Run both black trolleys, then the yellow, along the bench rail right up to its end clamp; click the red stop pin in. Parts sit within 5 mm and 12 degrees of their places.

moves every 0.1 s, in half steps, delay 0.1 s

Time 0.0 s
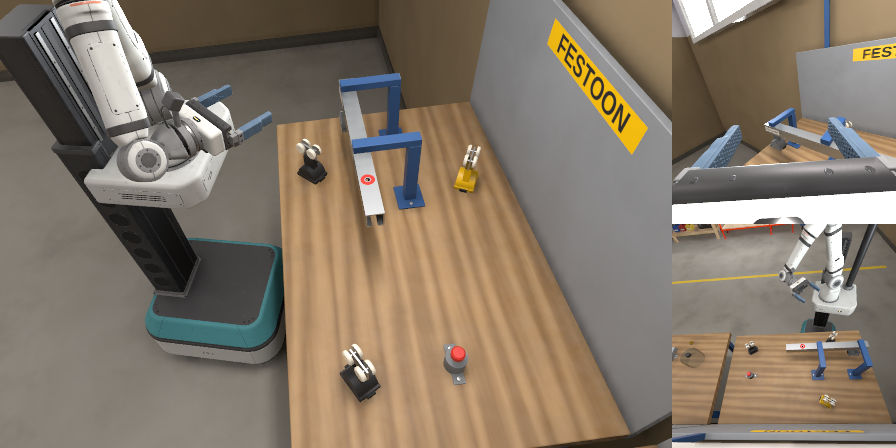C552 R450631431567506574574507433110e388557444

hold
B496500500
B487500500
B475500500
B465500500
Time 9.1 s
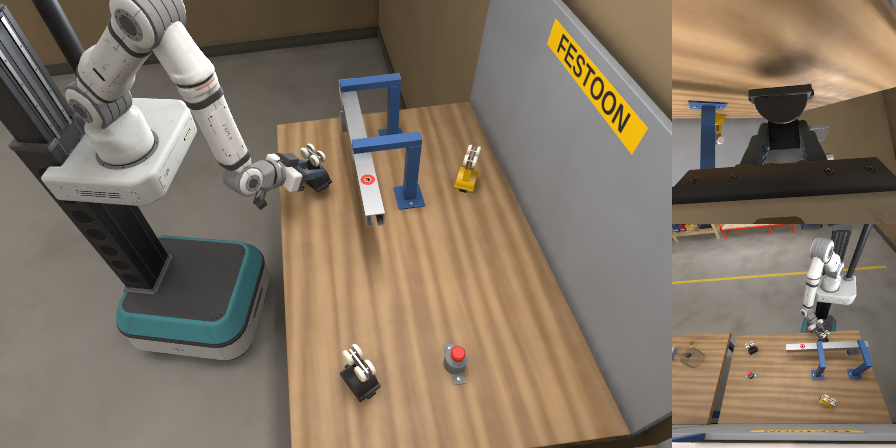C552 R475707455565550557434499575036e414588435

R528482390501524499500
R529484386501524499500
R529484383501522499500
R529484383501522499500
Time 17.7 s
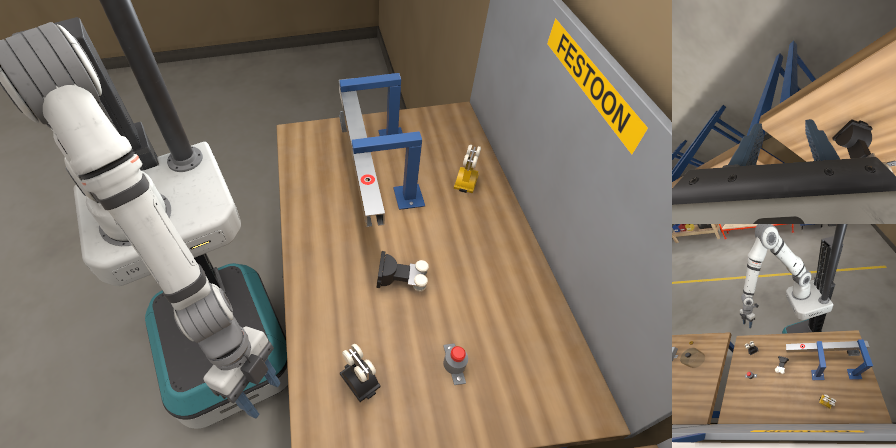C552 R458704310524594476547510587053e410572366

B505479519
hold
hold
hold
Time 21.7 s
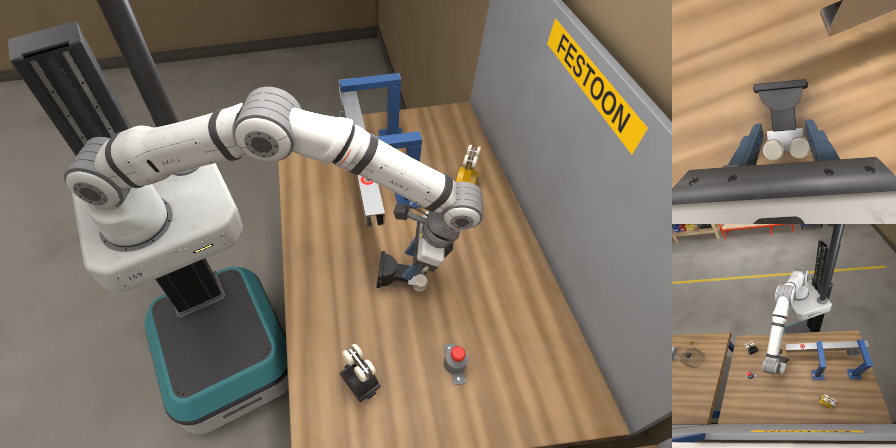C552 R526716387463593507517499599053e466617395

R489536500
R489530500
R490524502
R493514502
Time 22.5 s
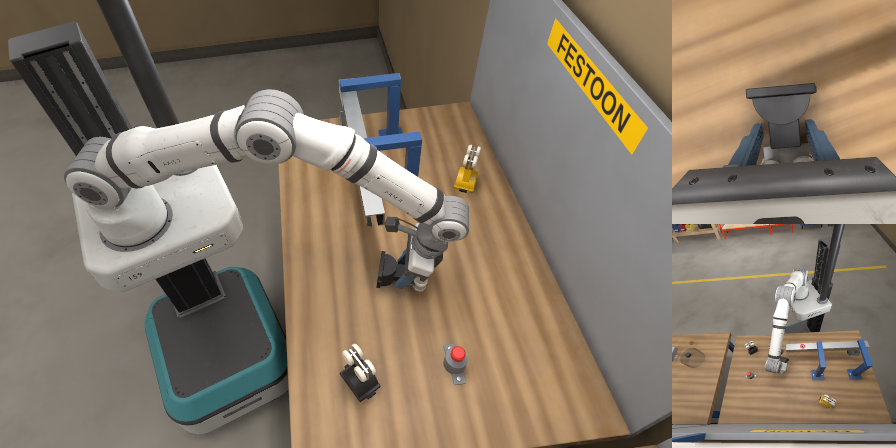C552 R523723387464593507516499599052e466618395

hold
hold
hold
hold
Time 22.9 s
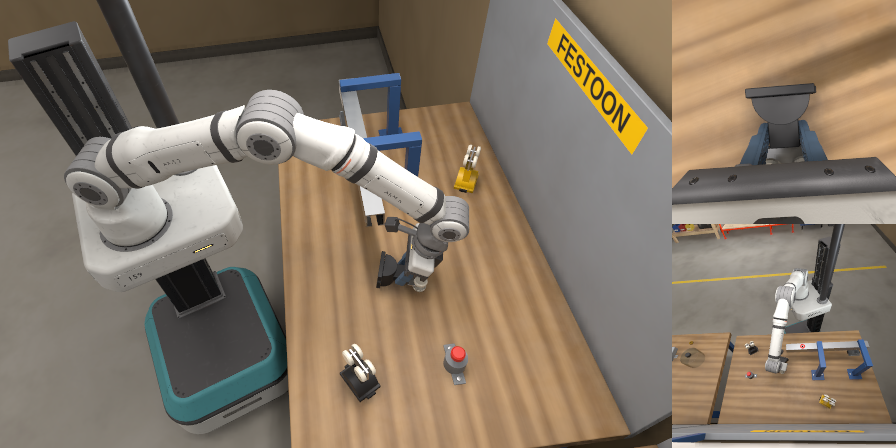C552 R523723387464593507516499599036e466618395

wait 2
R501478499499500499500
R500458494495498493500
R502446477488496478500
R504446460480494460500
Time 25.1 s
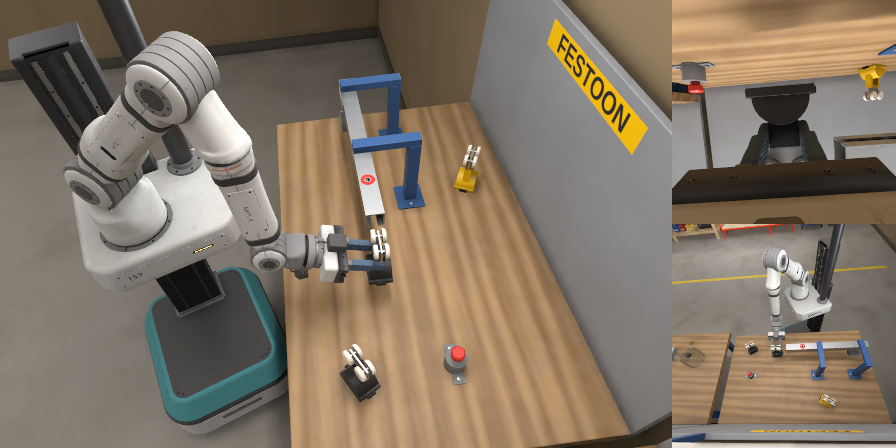C552 R512694381595530512487500599035e441585381

hold
R501500501
R500500503
R501504514499500499500
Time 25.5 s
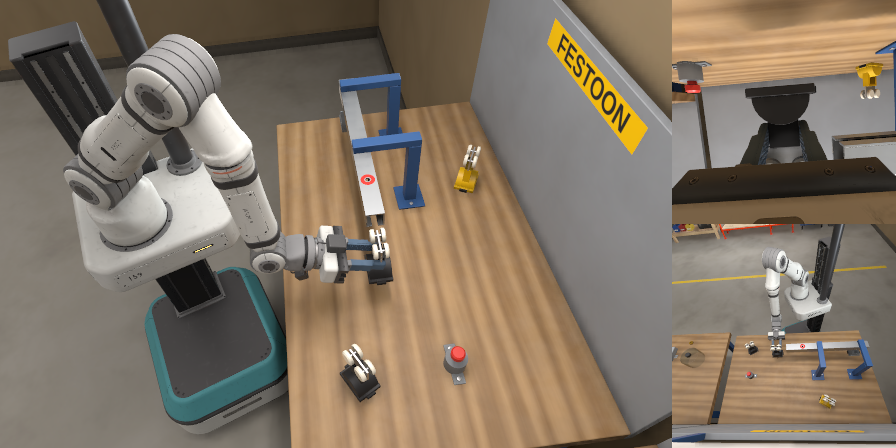C552 R512694381595530513487500599035e441585381

R501510528
R500510538
R497506541
R495502541
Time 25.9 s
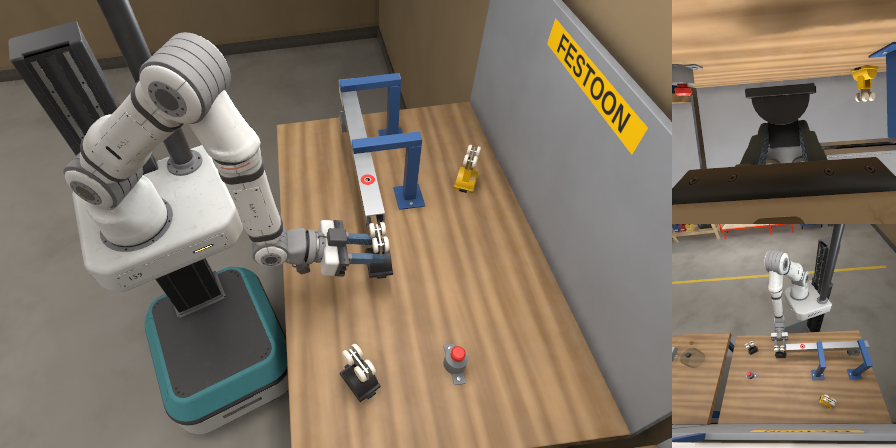C552 R512696388595529512487500599035e444587385

R495500541
R495498544
R493498548
R494498551
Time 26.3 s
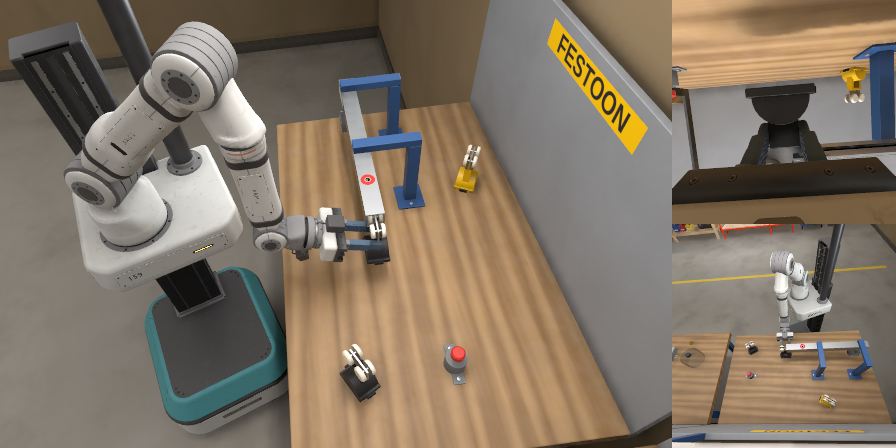C552 R511696398595529512487500599035e446586393

R493500548
R495500541
R496500534500500500518
R498500520
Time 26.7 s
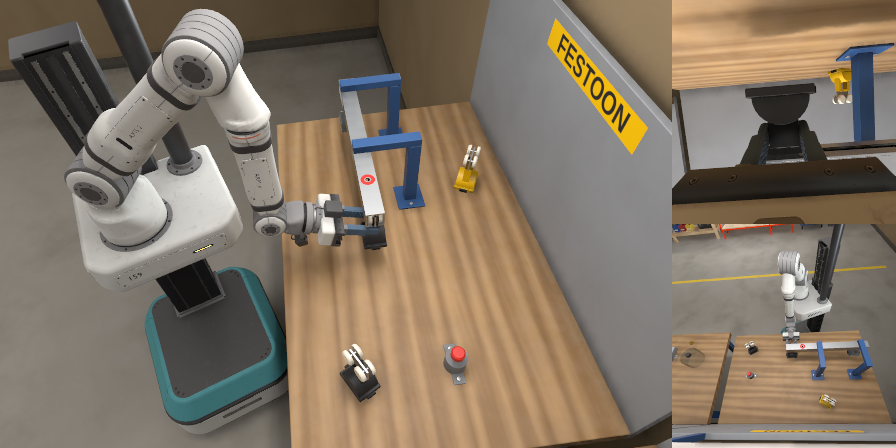C552 R510696407595530512487501599035e447586400

R499500507
hold
hold
hold
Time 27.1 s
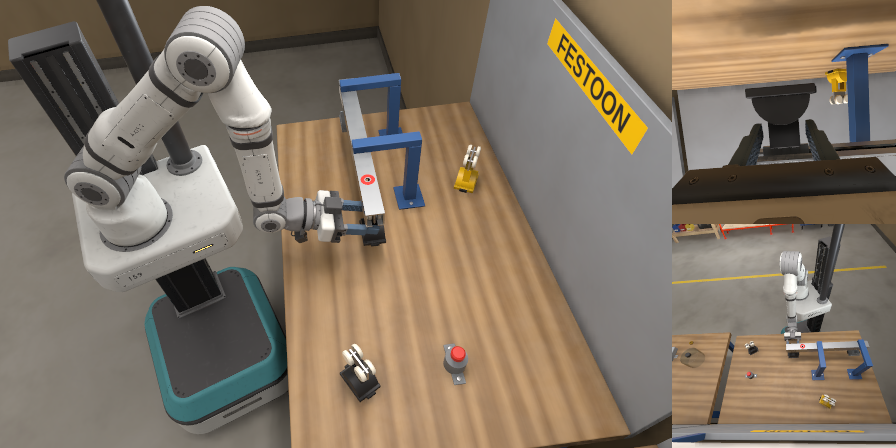C552 R510696407595529512487501599053e447586401

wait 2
R480496498
R459492492499498501500
R444488473499494504500
R441490451498488509500
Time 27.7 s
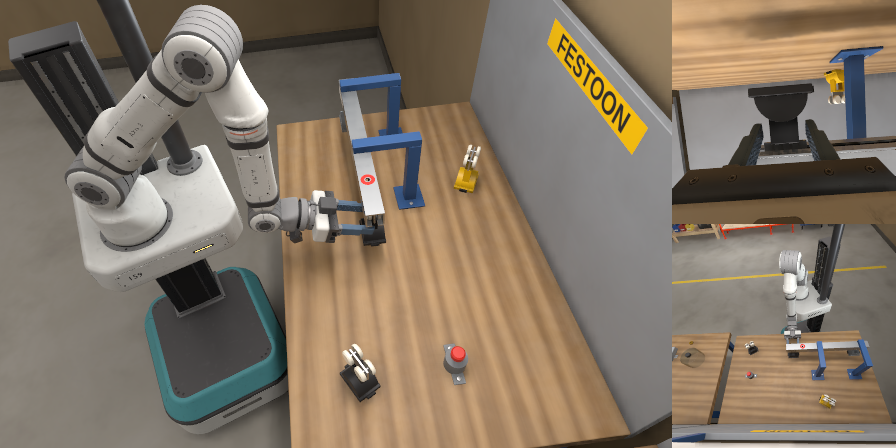C552 R504695406594530513486501599053e444584397

R447496421500488511500
R458498401502492513500
R466500390502494510500
R469502389502494507500
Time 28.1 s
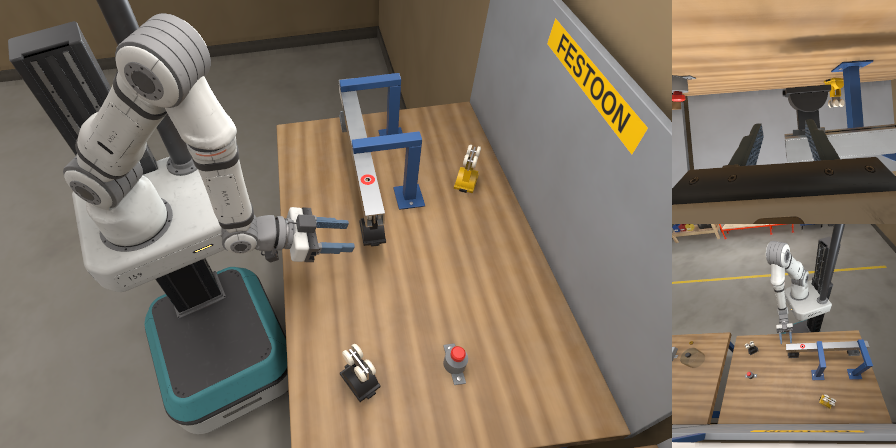C552 R494694389591537520479499598053e433579378

R470504388500494506500
R473504388499494504500
R476506388497492503500
R480510389497488503500
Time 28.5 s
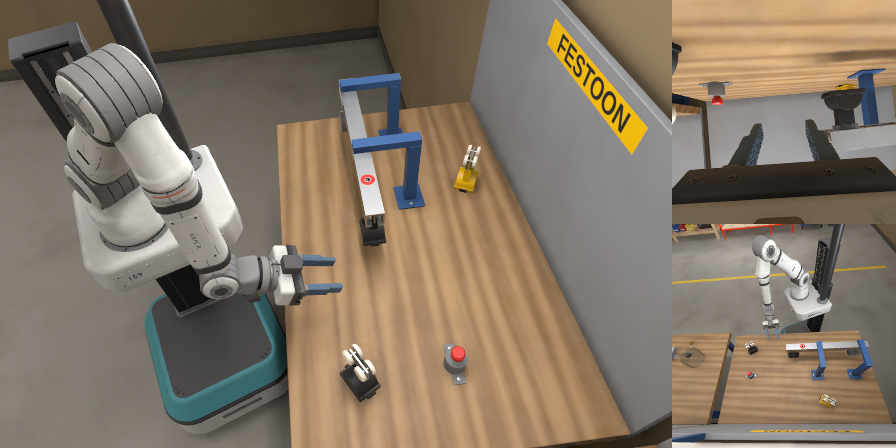C552 R488695365588540524475498597053e422580361

R484512390496484504500
R490516390493482505500
R496520393492478506500
R504526398492474506500
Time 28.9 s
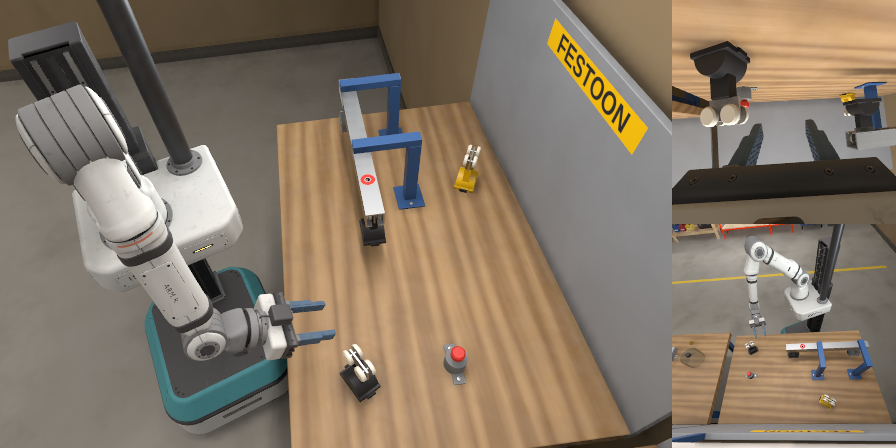C552 R485698342584544533463500593053e416587348

R513530412493472507500
R520530428496474510500
R522524452498480509500
R519518471500486506500
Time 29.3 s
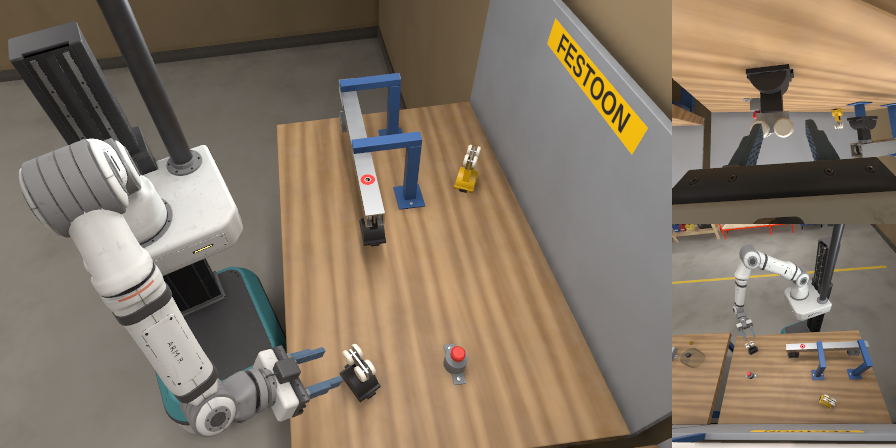C552 R488704324573550547445501584053e418598338

R511510488500492503500
hold
hold
hold
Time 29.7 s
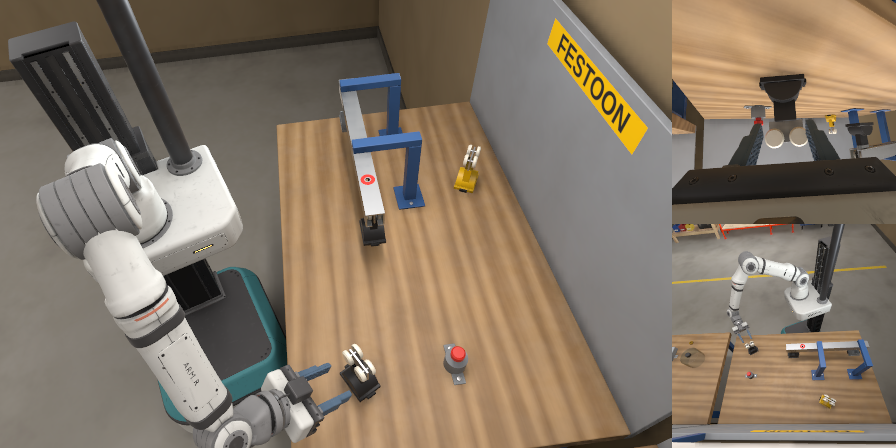C552 R490706321569551551441500581053e419601337

R512510508
R522522517501502499500
R528530523
R528530523
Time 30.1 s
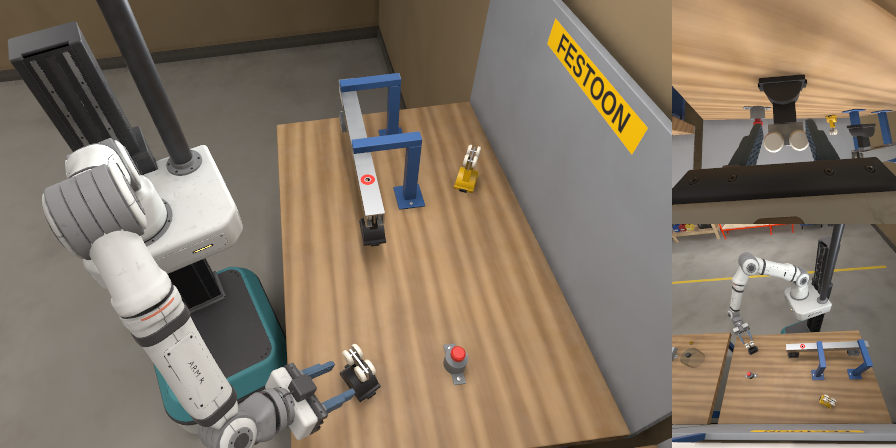C552 R493710323570550551442500581053e423603337

R526524522
R525520520501500499500
R523516516
R518512513
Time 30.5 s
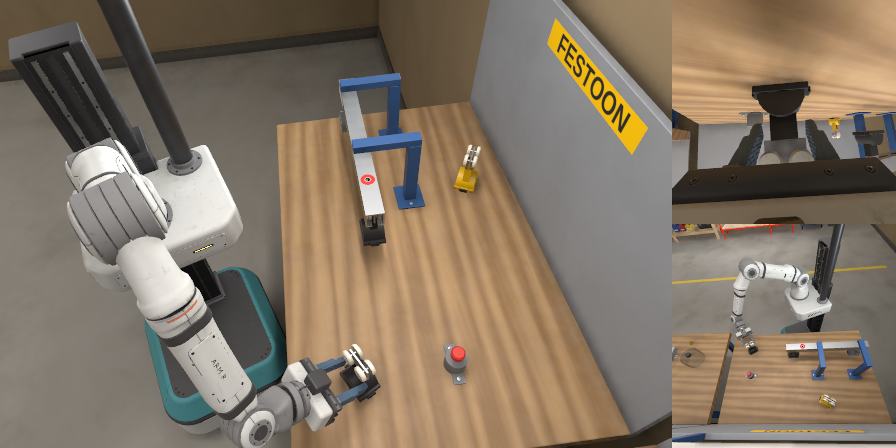C552 R498715328570550551442499581053e427607338

R509508508
R503502503
hold
R500498500500500500471
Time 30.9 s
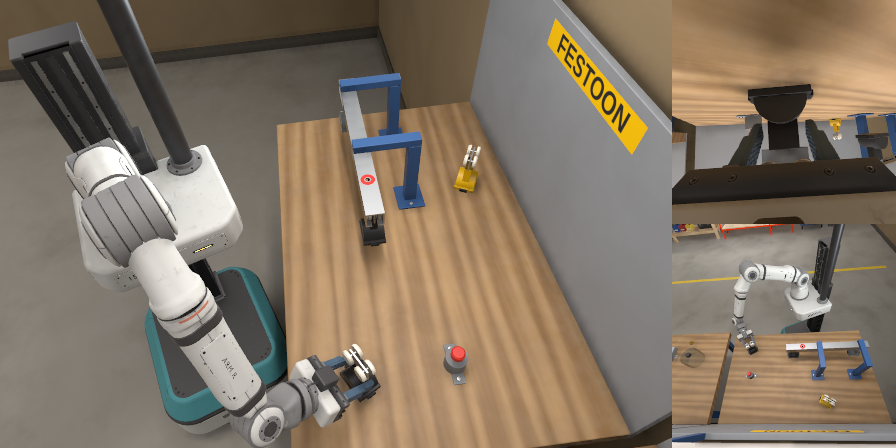C552 R500716329570550551442500581053e428608338

hold
hold
hold
hold
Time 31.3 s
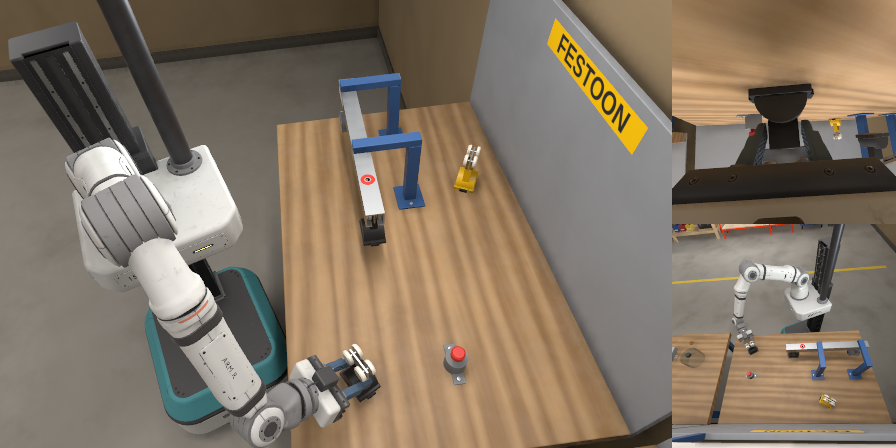C552 R500716329570550551442500581036e428608338

hold
hold
hold
R500480506500502500500
R503460514500504500500
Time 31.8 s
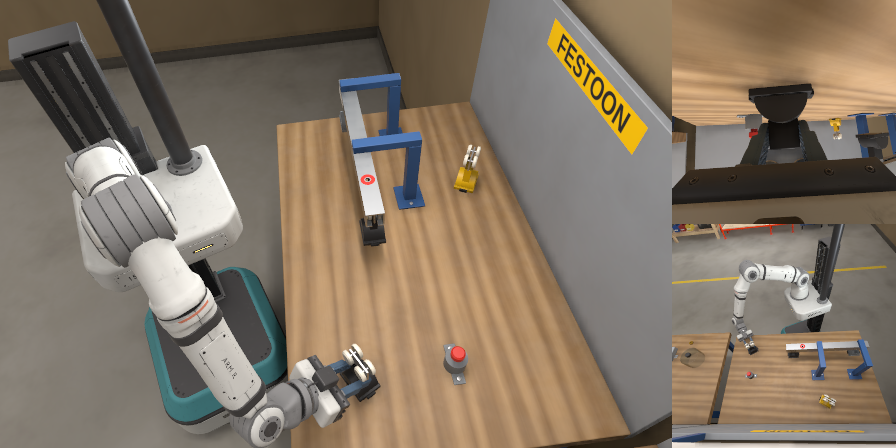C552 R500715329571550550442499582035e428606339

R510452542499510499500
R517458570499518499500
R522466588500524500500
R521470595503524500500
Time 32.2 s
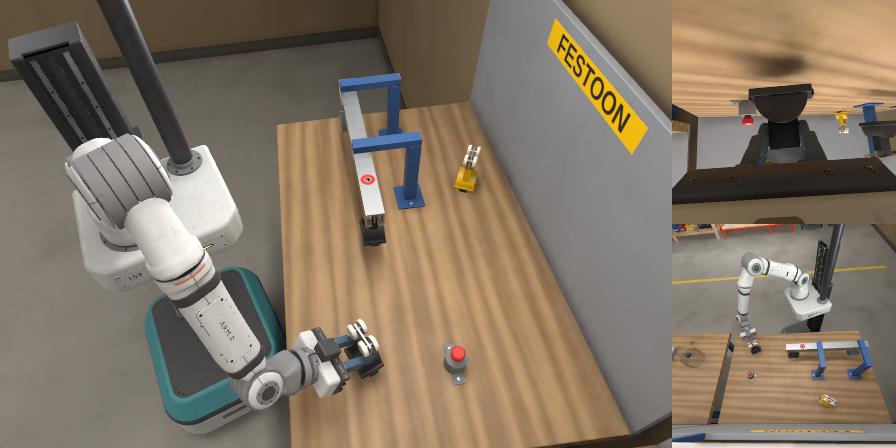C552 R504706342576550541453500588035e429594350

R521472598501524499500
R522474597500526500500
R522474597500526500500
R522472597501526499500
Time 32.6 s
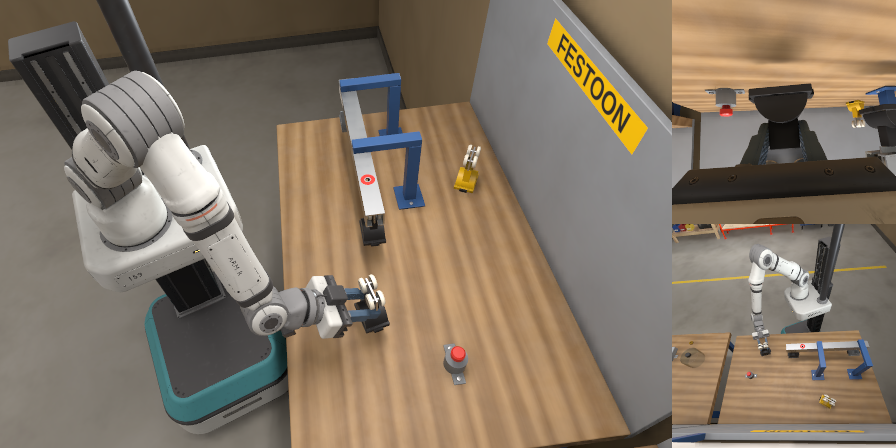C552 R508701363583550526470500595035e432584367

R521474590501524499500
R516478580501522499500
R511482559500516500500
R507488539500510500500
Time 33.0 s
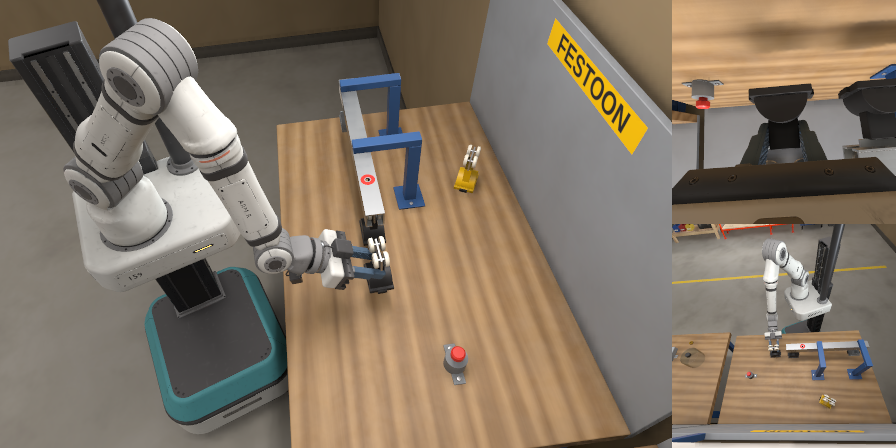C552 R512696380586550513485500599035e435578383

R504492520
R502498507501502499500
hold
hold
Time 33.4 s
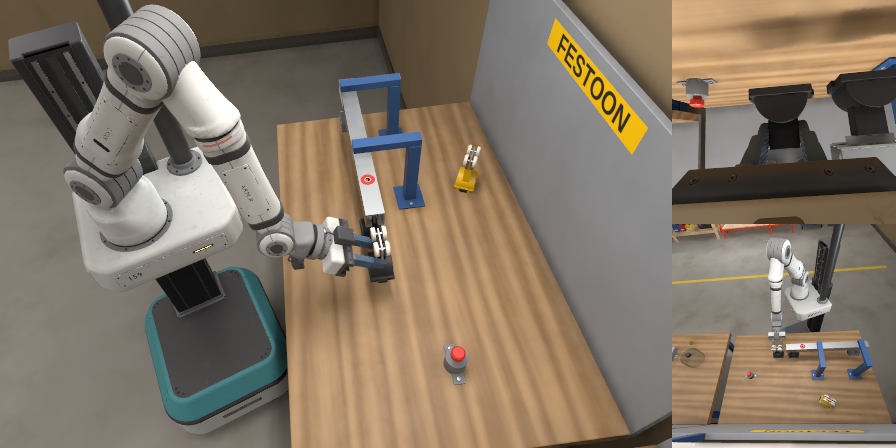C552 R512696382586549511488500599035e435578386

R498504514499500501500
R496510531500500503500
R495508541
R493502543
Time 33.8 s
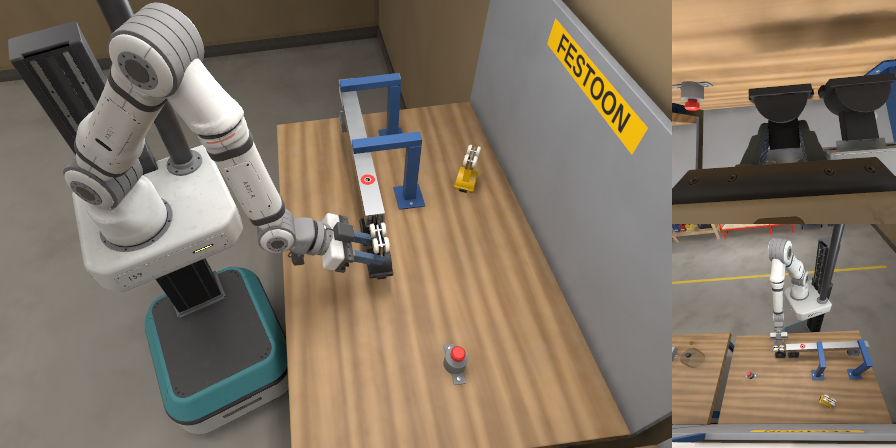C552 R512697388586551511488500599035e436578389

R493498546
R493498548
R492500558
R490500573
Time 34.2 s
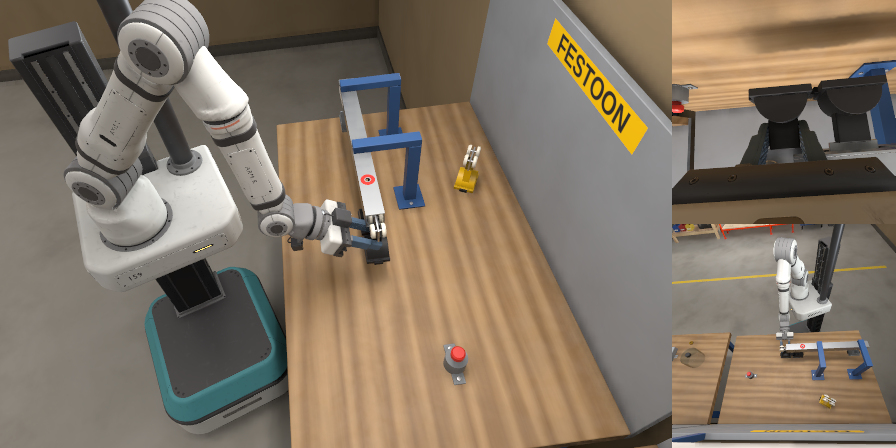C552 R510697398586551511488500599035e437577396

R489498588
R487498597
R487498600
R487498600
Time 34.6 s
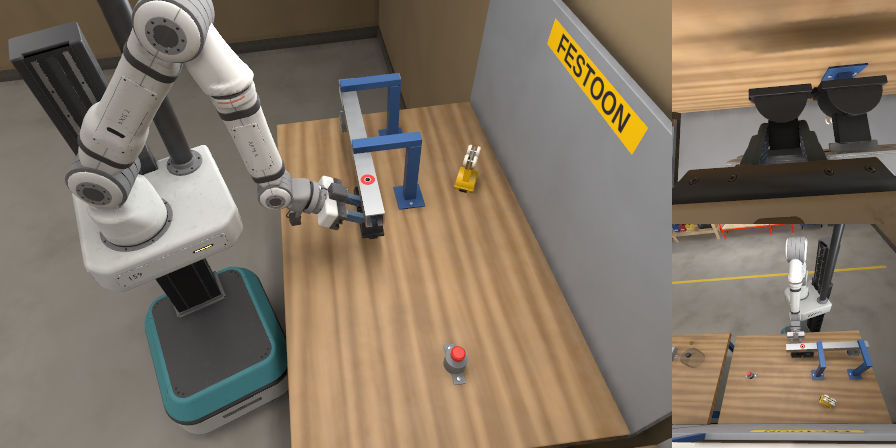C552 R508697418586551510488500599035e437576411

R487500600
R487500600
R487498600
R487498600
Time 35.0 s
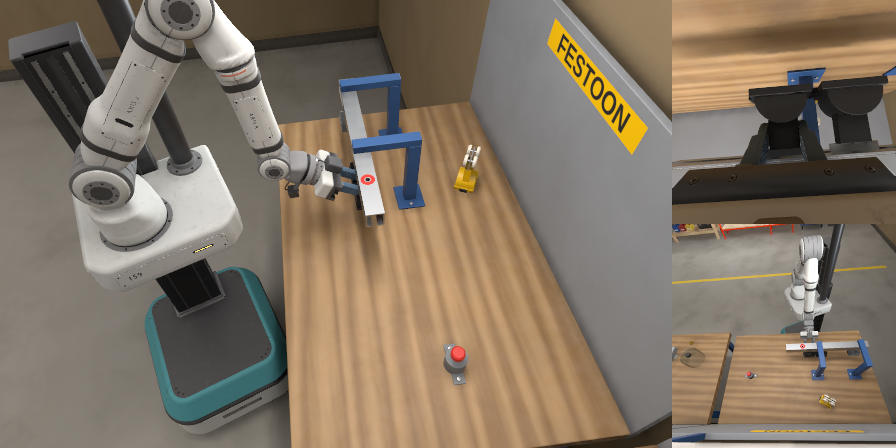C552 R505697439586551510488500599035e435577427

R487498600
R487500594503500500500
R489500577
R491498560
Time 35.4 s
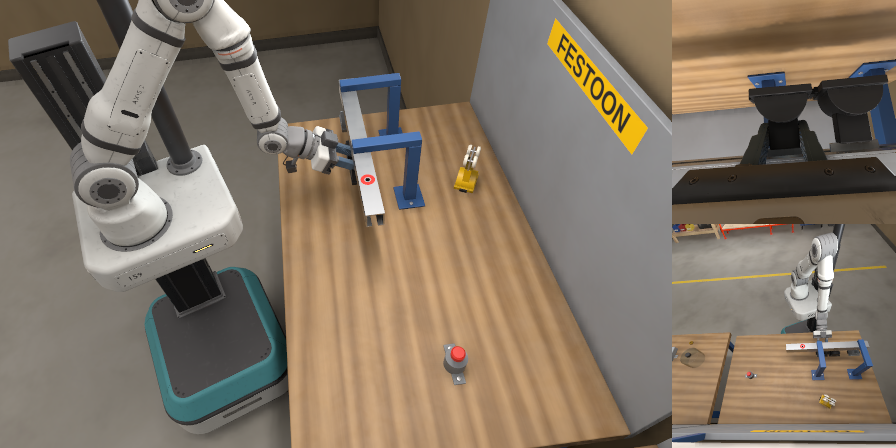C552 R503697458586550510488499599035e431578440

R493498540500498500500
R496500528
R498500523
R498500520
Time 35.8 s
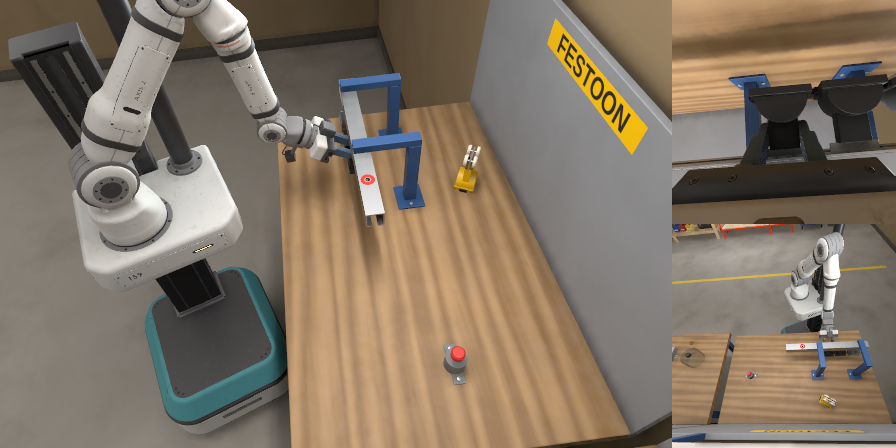C552 R502697465586551511488499599035e429578444

R498498511
R499500507501500501518
hold
hold
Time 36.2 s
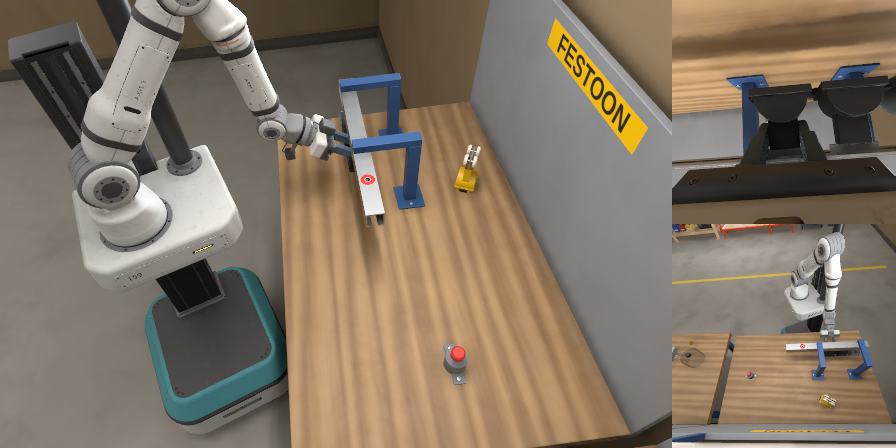C552 R502698466585551510488500599044e429578445

hold
hold
hold
hold
R481490497
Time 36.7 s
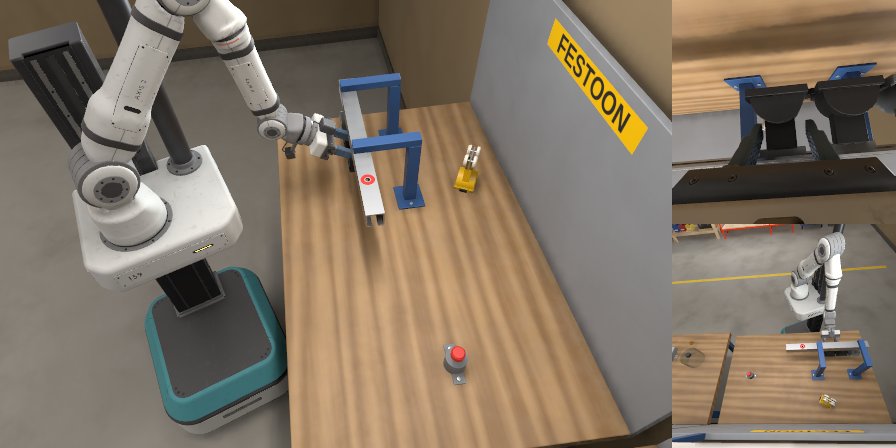C552 R502698467585551511488499599054e429578445

R459480495
R436468493
R432454491501504501514
R454428493503512503500
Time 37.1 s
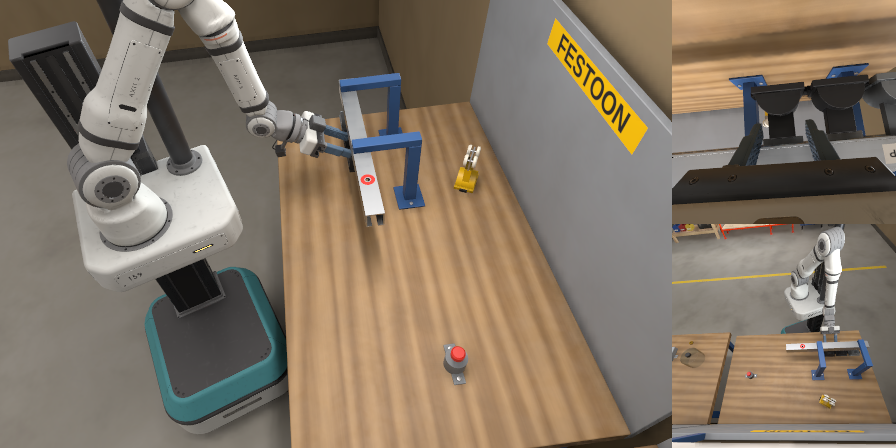C552 R492693465585551510488499599054e419571443

R490406499504518504500
R537406507506520505500
R574420511504520504500
R598442514503520503500
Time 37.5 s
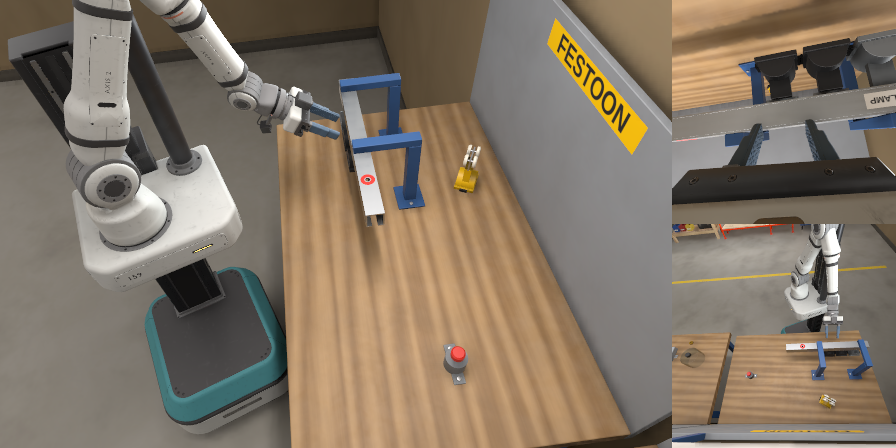C552 R493674466585553501501496600054e407563435

R608458515502518504500
R614474515502514504500
R615488514500512503500
R615504511500512503500
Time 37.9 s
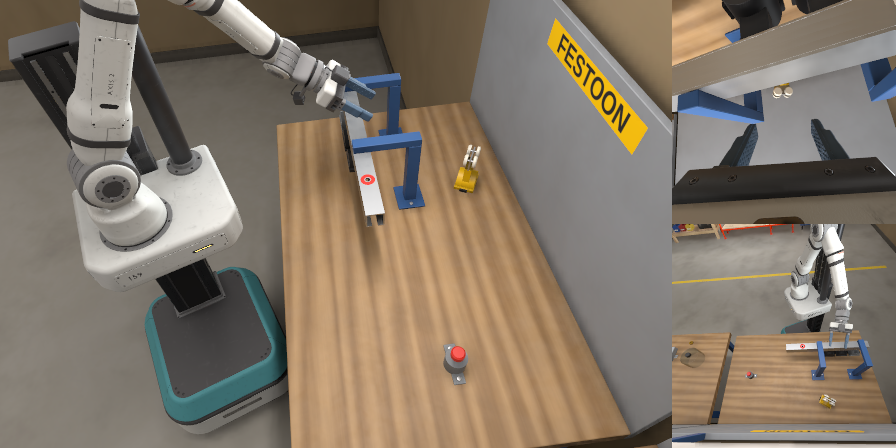C552 R517666469583556492513495599068e416568438

R614518509499512504500
R612534505499510504500
R608548501499510504500
R599566496497510503500
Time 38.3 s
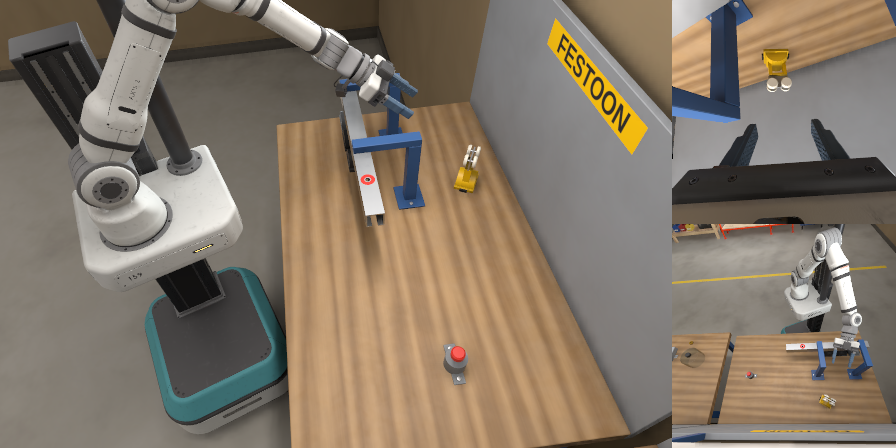C552 R541671471580558485522496598068e433581443

R586580492497512503500
R572594487497512503500
R559600486497512503500
R543598483496512502500
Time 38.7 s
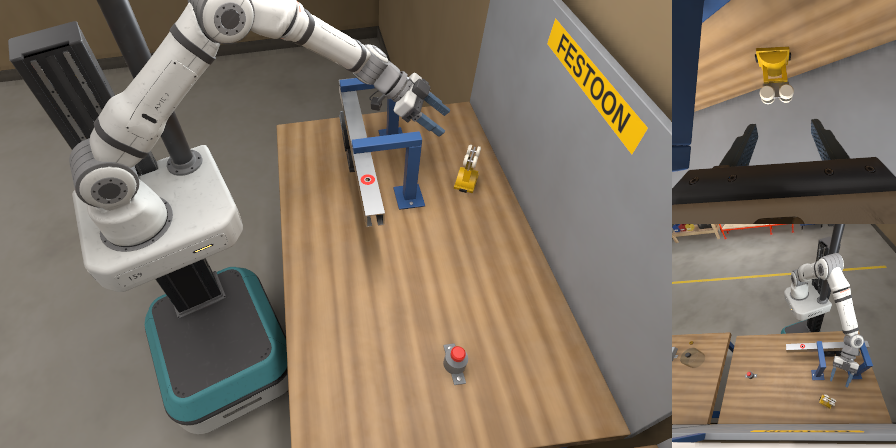C552 R558688469576560477530498595068e449600448

R528588482497510500500
R515566487497508500500
R508546491
R503524494500502500500
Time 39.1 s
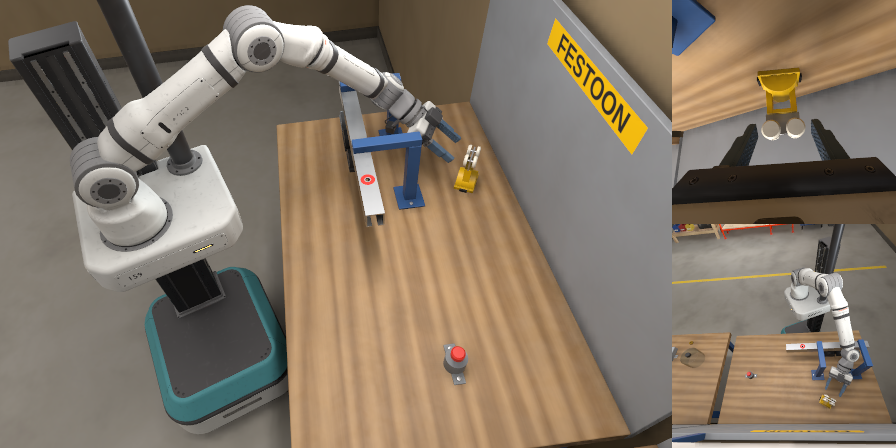C552 R564705466574560470537500593068e455613450

hold
hold
hold
R511512497
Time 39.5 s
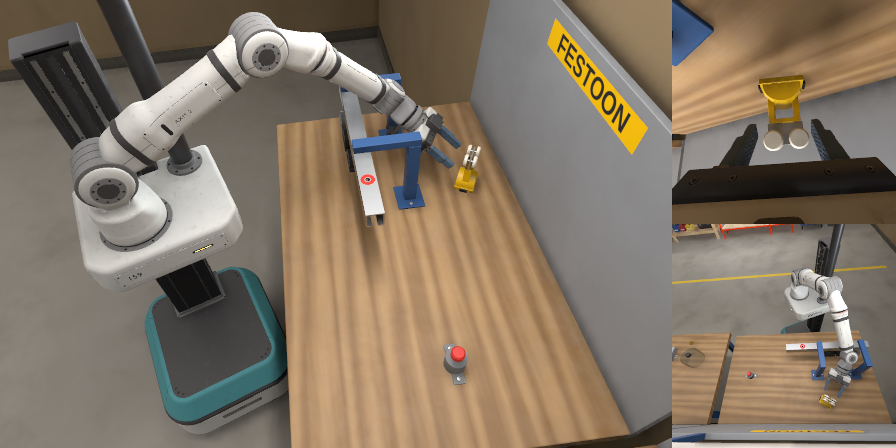C552 R564707465574560470537500593068e456613450

R521526492499500501500
R529536489
R531534487
R529528489499502499500
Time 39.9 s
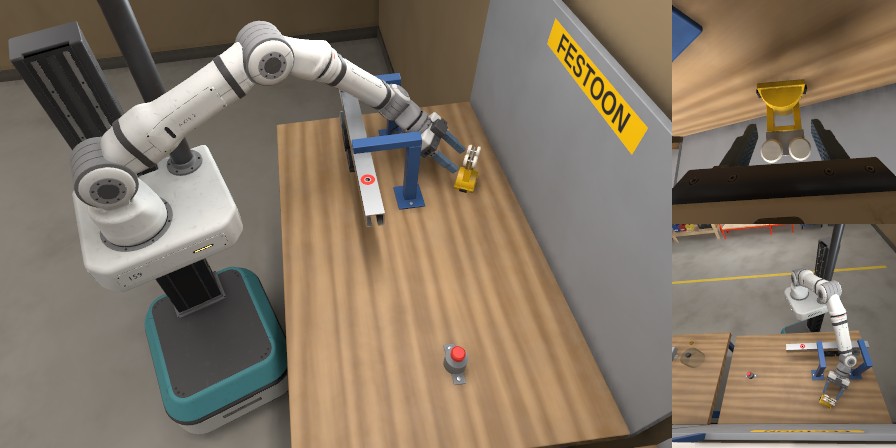C552 R569712464573561470537501593068e459621449

R525524490
R521520492
R518516492
R513508495
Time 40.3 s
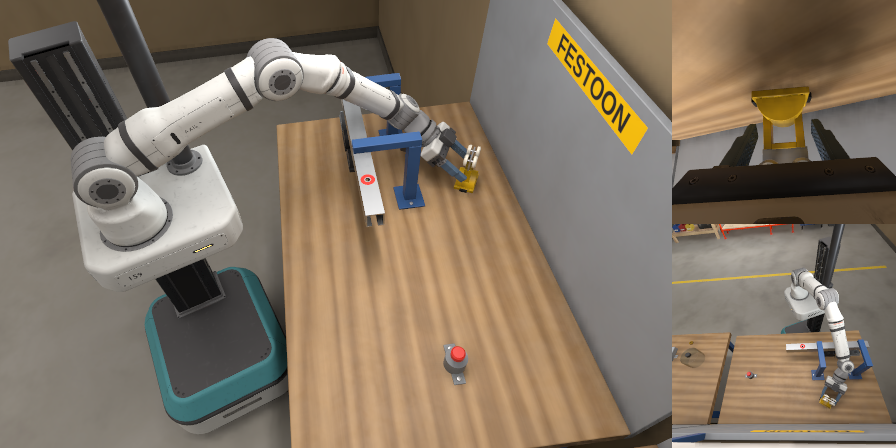C552 R574717462573560469538502592068e462628449

hold
R500498500
R500498500500498500471
R500500500
